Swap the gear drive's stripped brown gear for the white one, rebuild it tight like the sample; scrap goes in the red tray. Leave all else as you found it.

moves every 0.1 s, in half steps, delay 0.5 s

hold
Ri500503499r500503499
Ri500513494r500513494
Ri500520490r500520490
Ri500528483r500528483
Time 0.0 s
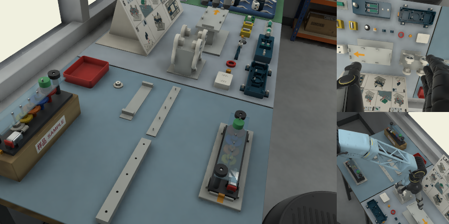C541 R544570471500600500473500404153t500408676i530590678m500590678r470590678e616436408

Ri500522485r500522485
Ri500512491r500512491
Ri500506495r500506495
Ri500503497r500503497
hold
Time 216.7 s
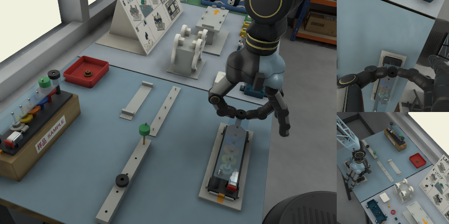C541 R550608375504600499599496486019t500477657i530595676m500519660r470595676e595439342

R500500500500392500500t500494500i500519489m500507500r500517491
R500498500500392500500i500520488m500504500r500520488
R500498502500394500500t500499500i500518488m500501500r500516489
R498498502500394500500t500501500i500512491r500512491
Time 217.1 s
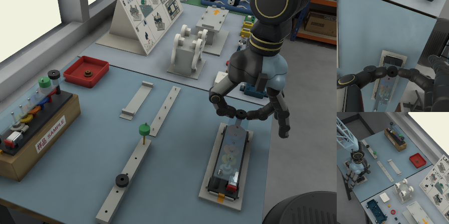C541 R550608374500600500600500496023t500475658i530595676m500521660r470595676e597438345

R498500500500394500500i500508494r500509493e508496553
R498498500500394500500i500504496
R498498502500394500500i500502498r500502498
R500498500498394500500r500502498
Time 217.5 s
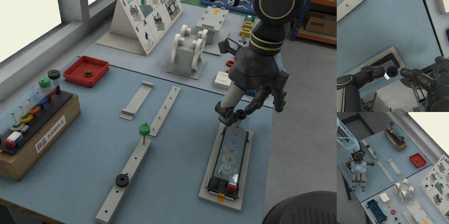C541 R550608375500600500573500568035t500470658i530611667m500528660r470610668e599436354

R500500500498394500500
R500500500500394500500i500503497r500503497
R500500498500394500500i500503497
R500498498500394500500i500503497r500504497
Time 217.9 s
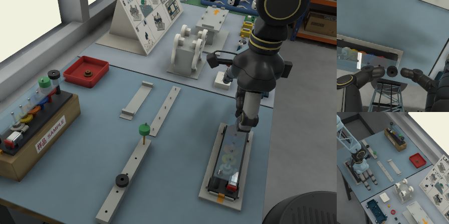C541 R549608375500600500503500600034t500470657i530625657m500527660r470623659e600435364

R498500500500394500500t500502500i500506495m500498500r500503497
R500500500500394500500t500505500m500495500
R500500498500402498500t500508500m500492500
R502500500500440498500t500505500m500495500
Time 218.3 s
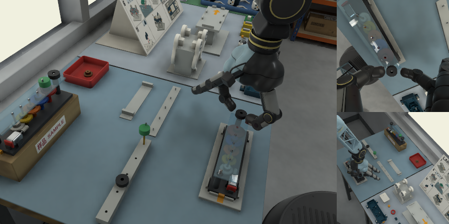C541 R549608375500600500431500572034t500470657i530620661m500527660r470622659e602435373

R500500500500478500500t500498500m500495500
Rt500498500m500498499r500499501
Rt500502498i500497502m500494497r500494505
Rt500506497i500493506m500491495r500493506
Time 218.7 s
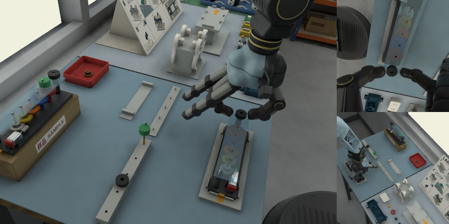C541 R549608375500600500400500501031t500472658i530622660m500526660r470624657e603436382

R500500500500508500500t500506497i500490508m500490495r500492506
R500500502500544500500t500507497i500492506m500489495r500492506
R500498502500584500500i500494504m500490496r500492506e497494472
R500498500500604500500t500507498m500490496r500492505
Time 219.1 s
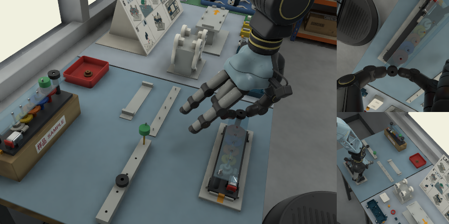C541 R549608374500600500404500473024t500474658i530624658m500521660r470625657e603437385

R500500500500606500500i500501500r500492505
R500500500500606500500t500508497m500489495r500492505
R500498500500606502500t500507497i500503498r500492505
R500500502500606502500i500499500r500492505
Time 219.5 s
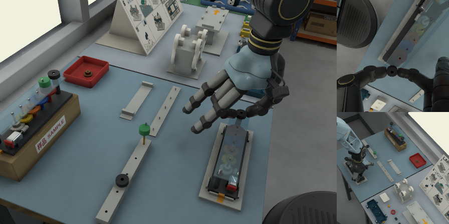C541 R549608375501600500401501486021t500475657i530611668m500519659r470616664e603437384

R502500502500606500500i500497502r500492504
R502500500500606500500
R502500500500606500500i500496502
R502500500500606500500i500499501r500497501
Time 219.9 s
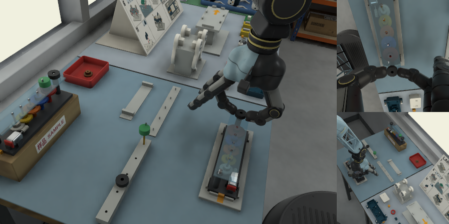C541 R549608375501600500420501560020t500476657i530607671m500519659r470606670e602435375

R502500500500606500500
R502500498500606500500i500499500e496502458
R502500498502606500500i500502498
R502500500502606500500
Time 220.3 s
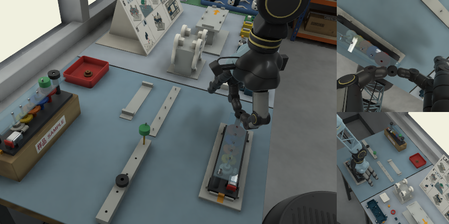C541 R549608375500600499486501599020t500476657i530606671m500519660r470597675e600435366

R500500498500604500500
R500500498500604500500
R500500500500598500500t500505498i500506497m500491496
R500500498500564500500t500502499i500502499m500497499
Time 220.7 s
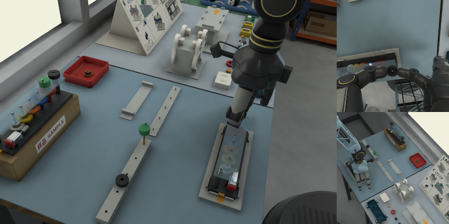C541 R550608375500600499561501579020t500476657i530605672m500519660r470594676e599435357

R500500500500526500500t500499500i500499500m500500501
Rm500501500
R500500500502492500500t500499500i500498501
R500500502502456500500t500499500m500501499
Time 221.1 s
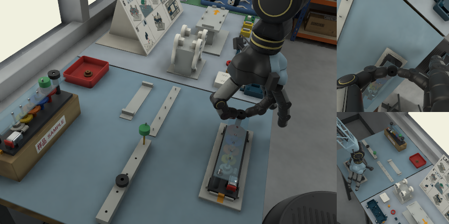C541 R550608375500600500599500513020t500476657i530601675m500519660r470594676e598437347

R500500502500416500500t500497500i500505498m500504500r500506497e507490546
R500500504500396500500t500494501i500510494m500507500r500514493
R500498502500392500500t500495500i500512492m500505500r500520489
R500498500500394500500t500498500i500515489r500519488
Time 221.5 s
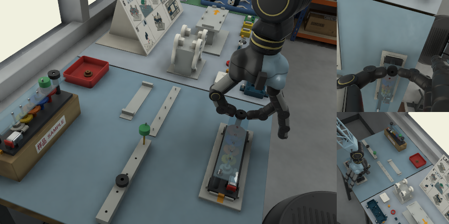C541 R550608375499600500599501483023t500475657i530601674m500521660r470594676e597438342

R498500502500394500500r500515489
R498500502500394500500t500501500i500509492r500510492
R498500500500394500500i500505496r500507494e507496552
R500500500500394500500i500505496
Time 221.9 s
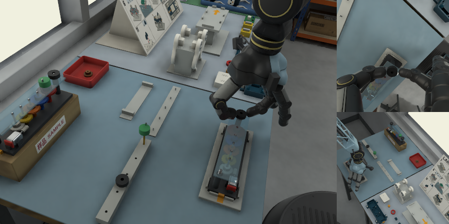C541 R550608375499600500594500534029t500472657i530606672m500525660r470600674e598436349

R500500500500394500500
R498500500500394498500i500504496r500501499
R498498500500394498500
R500500500500396500500
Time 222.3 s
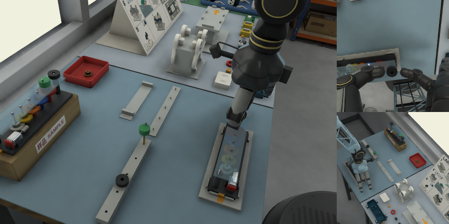C541 R550608375500600500542500591034t500470657i530619662m500527660r470620660e600435359

R500500498500396500500
R500500498500394500500
R500500500500394500500t500502500m500498500e508506555
R500500500500394498500t500505500m500495500
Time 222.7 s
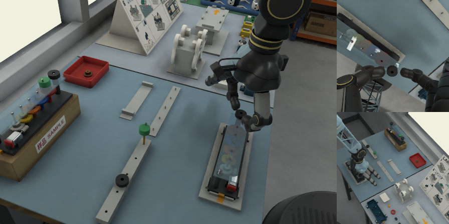C541 R549608375500600500464500593033t500471657i530623658m500527660r470624657e601435368

R500500500500402498500t500508500m500492500
R500500498498440500500t500504500m500495500
R500500500498478500500t500498500m500495500
R500500500500498500500t500498500m500498499
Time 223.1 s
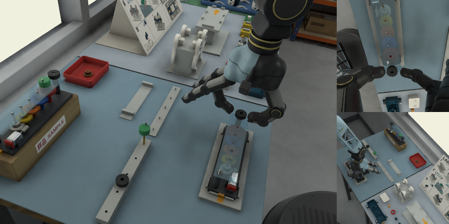C541 R549608375500600501409500540033t500471657i530624657m500527660r470624657e602435376

Rt500501499i500495504m500494497r500496503
Rt500505497i500493506m500491495r500493506
Rt500506497i500492506m500491495r500492506
Rt500508497i500492506m500490496r500492506
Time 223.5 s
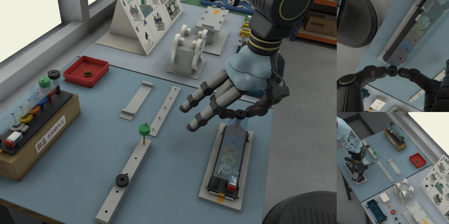C541 R549608374500600500403500476022t500476658i530624657m500521660r470624657e603437386

Ri500492506r500492506
R500498500500508500500i500492505r500492505
R500500502500544500500i500492505m500489496r500492505
R500500502500582500500i500492505m500489495r500492505
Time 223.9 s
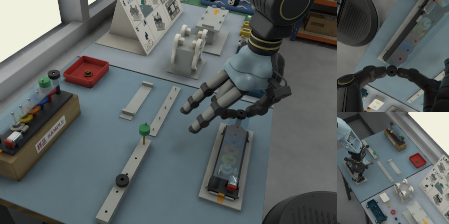C541 R549608374500600500403500475020t500475657i530621660m500518659r470621659e603437386

R500500502500602500500i500492505r500493504
R500500500500606500500i500492504r500493504
R500500500500606500500i500491504r500493504
R500500500500606502500
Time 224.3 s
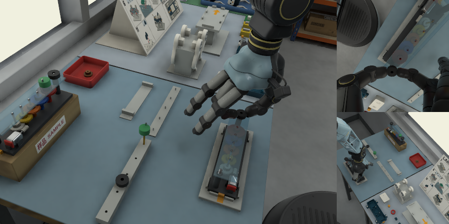C541 R549608375500600500403501477019t500476657i530611667m500518659r470611667e603437386

R502500502500606502500i500496502r500494503
R502500502500606500500
R502500500500606500500
R502500500500606500500
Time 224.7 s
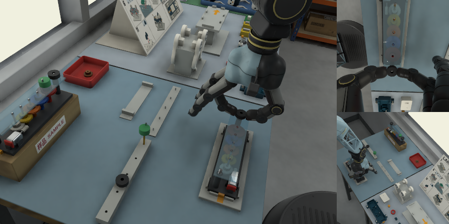C541 R549608375501600500410501543019t500476657i530601673m500518659r470602672e602436377

R502500500500606500500
R502500500500604500500e496502460
R502500498500604500500
R502500500500606500500
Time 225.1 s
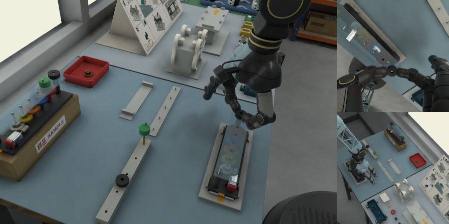C541 R549608375500600499468501595019t500476657i530595676m500518659r470596676e601435368

R500500498500606500500
R500500498502606500500
R500500498502606500500
R500500498500598500500t500505498m500492496e493508456
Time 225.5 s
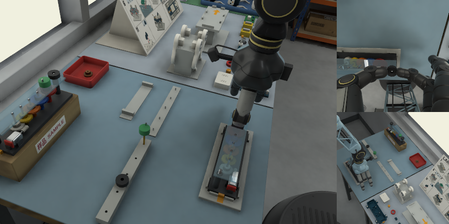C541 R550608375500600499544501590019t500476657i530595676m500518659r470595676e599435359

R500500500500562500500t500502499m500497499
R500500500500526500500t500499500m500500501
Rm500501500
R502500500500492500500t500499500
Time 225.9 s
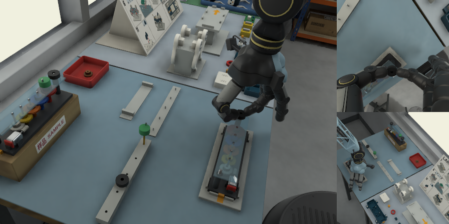C541 R550608375499600500595501532019t500476657i530595676m500518659r470595676e598436349

R500500502500454500500t500499500m500501499
R500500502500416500500t500497500m500503500
R500500502500396500500t500493501i500510495m500508500r500510495
R500500502500394500500t500493501i500516491m500509500r500517491
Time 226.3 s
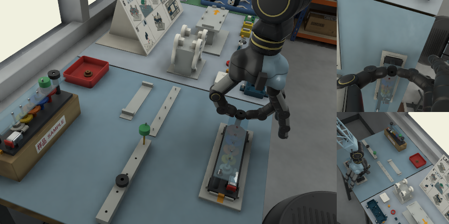C541 R550608375499600500599501483020t500476657i530595676m500519660r470595676e597438343

R498500502502394500500t500496500i500517490m500505500r500517490
R498500502500394500500t500501500i500515490m500501500r500516489
R498498500500394500500i500511492r500513490
R500498500500394500500i500509494e509496551
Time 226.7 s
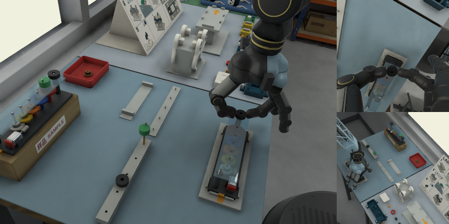C541 R550608375499600500599501514024t500474657i530595676m500521660r470595676e598437347

R500500500500396500500i500506496r500506496
R498500502500396500500i500505496r500504497
R498500500500396500500i500503497
R500500498500394500500
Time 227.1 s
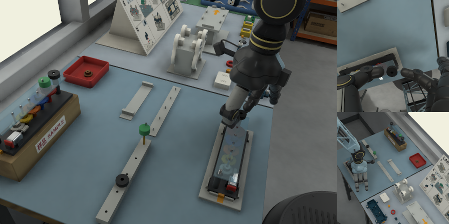C541 R550608375500600500559500581036t500469658i530612666m500528660r470613666e599436356

R500500500500394498500r500503497
R500500500500396498500
R500500500500396500500
R500500498500394500500t500502499m500499500r500503497
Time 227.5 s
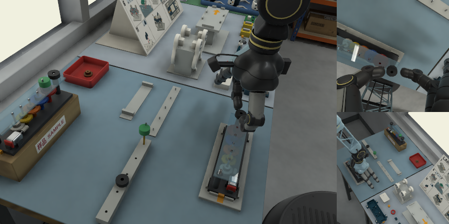C541 R549608375500600500485500599034t500470658i530622659m500527660r470624657e600435366

R500500498500394500500t500505499m500495500e508508553
R500500498500402500500t500509500m500492500
R500500502498440498500t500500499m500499500
R500500500498478498500t500501499i500497503m500497498r500502498
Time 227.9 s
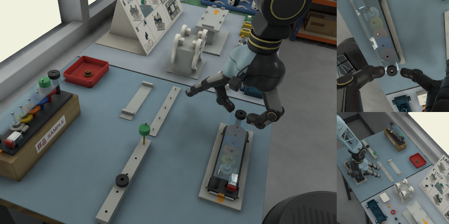C541 R549608375501600500419500559034t500470658i530624657m500527660r470622660e602435374

R498500500500498500500t500503498i500495505m500493496r500499501
Rt500507497i500493506m500489495r500495504
Ri500492506m500491497r500493506
R500500500500508500500t500507498i500492506m500491497r500492506
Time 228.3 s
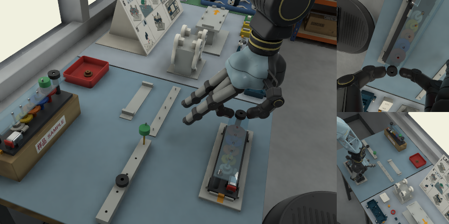C541 R549608375500600501401500486026t500474658i530624657m500523660r470621660e603437384

R500500500500544500500i500492506r500493505
R500500500500584500500t500507498i500492505
R500500502500604500500i500492505m500490496r500499501
R500500502500606500500i500492505
